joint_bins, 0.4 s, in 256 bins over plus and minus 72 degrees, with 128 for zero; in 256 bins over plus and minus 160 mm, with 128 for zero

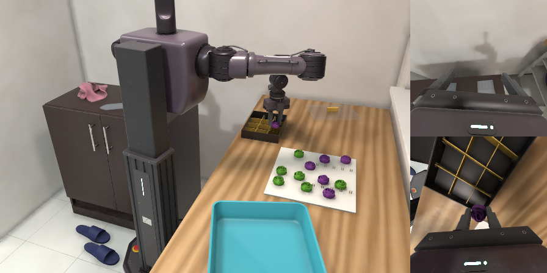R joints 89 65 -103 109 -76 -5 -93, 426 -307 95, 0 0 -100, 71 -71 0, 35. L joints 11 -1 7 119 38 -79 -49, 572 345 233, 73 18 -66, 8 -98 -18, 110. Torso joints 737. Base. Camera -956 -776 809, 75 46 -48, 51 -86 -2

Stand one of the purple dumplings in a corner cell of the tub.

126 123 127 124 130 127 122 78 128 128 128 128 128 128 128 255 128 128 128 128
